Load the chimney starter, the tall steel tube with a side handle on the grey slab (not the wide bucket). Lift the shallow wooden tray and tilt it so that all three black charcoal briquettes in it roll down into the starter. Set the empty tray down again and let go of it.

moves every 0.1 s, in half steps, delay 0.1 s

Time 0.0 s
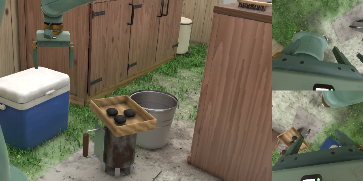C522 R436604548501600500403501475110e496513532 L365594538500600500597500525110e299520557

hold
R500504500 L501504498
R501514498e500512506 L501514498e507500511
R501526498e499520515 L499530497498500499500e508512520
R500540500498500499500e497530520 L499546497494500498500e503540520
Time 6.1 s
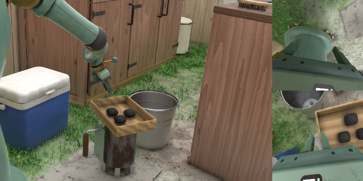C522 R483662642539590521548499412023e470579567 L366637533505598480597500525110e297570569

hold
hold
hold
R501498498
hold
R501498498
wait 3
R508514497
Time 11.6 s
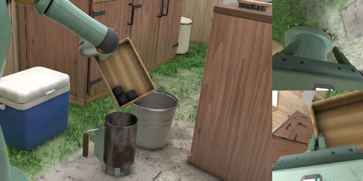C522 R484611658546517587553574458008e482576546 L366637533505598480597500525110e297570569

R493474413534502493500e498516431
R493480413534504493500e490520434
R491484417533502495500e484522438
R492490420533502495500e480524443
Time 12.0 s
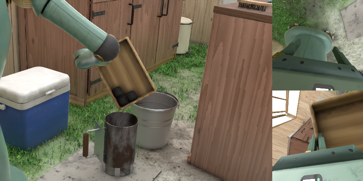C522 R482605640546492589555580479008e482578531 L366637533505598480597500525110e297570569

R493496422530502496500e476524450
R491498426528502495500e475524454
R492496429527502494500e475522458
R492498431527502494500e473522462
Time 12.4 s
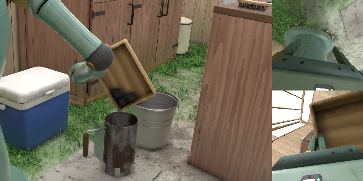C522 R481605624545471584557582498008e478583519 L366637533505598480597500525110e297570569

R493500431528500495500e469524466
R491504432528500495500e464526468
R493510433526502496500e460528471
R493512433526502496500e457530474
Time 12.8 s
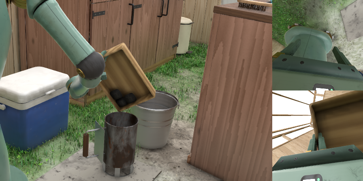C522 R479605609544453577559580515008e471588511 L366637533505598480597500525110e297570569

R494516434528502495500e454532481
R494518436528502495500e448536488
R493522438528502497500e447536492
R494520449523502497500
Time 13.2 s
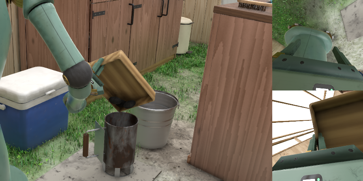C522 R478609595543438565561574530008e462594506 L366637533505598480597500525110e297570569

R497516463517502497500
R498508479510500498500
hold
hold
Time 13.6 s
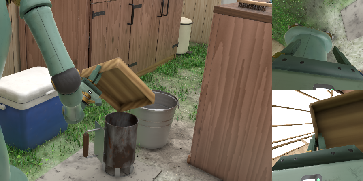C522 R477613586542430557562569538008e454599505 L366637533505598480597500525110e297570569

hold
hold
hold
R503484512494500499500
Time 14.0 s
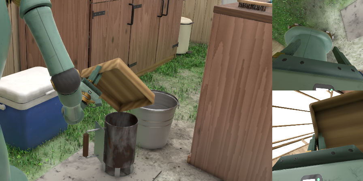C522 R477614586543430557561569538008e454599505 L366637533505598480597500525110e297570569

R506474525485502500500
R507464538474500499500
R509462548467498501500
R509464554467498501500
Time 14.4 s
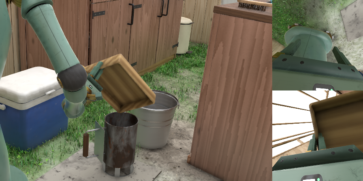C522 R478610591545439565561574529008e461593503 L366637533505598480597500525110e297570569

R509470554467500501500
R509478552465500500500
R509484552465498500500e549454524
R509490552467498501500e544458528
